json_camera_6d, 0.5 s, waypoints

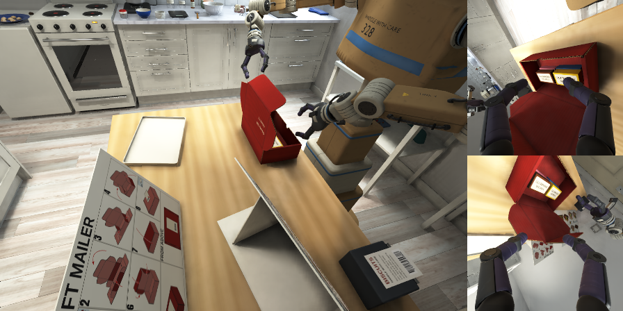R 88 -347 914, -1 98 -18, 77 -10 -63, 60, tips 0 -38 146, 0 38 146. L 246 -120 822, -31 6 95, -14 98 -10, 60, tips 0 39 146, 0 -37 147. Base. Camera 1465, 6 -71 -70
{"right": {"position": [0.088, -0.347, 0.914], "rotation": [0.638, 0.144, 0.757, 0.770, -0.104, -0.629], "gripper": 0.060, "thumb": [0.000, -0.038, 0.146], "index": [0.000, 0.038, 0.146]}, "left": {"position": [0.246, -0.120, 0.822], "rotation": [0.941, 0.170, 0.293, -0.145, 0.984, -0.105], "gripper": 0.060, "thumb": [0.000, 0.039, 0.146], "index": [0.000, -0.037, 0.147]}, "base": [0.000, 0.000, 0.000]}

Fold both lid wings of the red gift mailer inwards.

{"right": {"position": [0.070, -0.362, 0.959], "rotation": [0.266, 0.111, 0.957, 0.964, -0.041, -0.264], "gripper": 0.059, "thumb": [0.000, -0.038, 0.145], "index": [0.000, 0.038, 0.146]}, "left": {"position": [0.237, -0.036, 0.705], "rotation": [0.678, 0.682, 0.274, -0.629, 0.731, -0.263], "gripper": 0.059, "thumb": [0.000, 0.038, 0.146], "index": [0.000, -0.037, 0.147]}, "base": [0.000, 0.000, 0.000]}
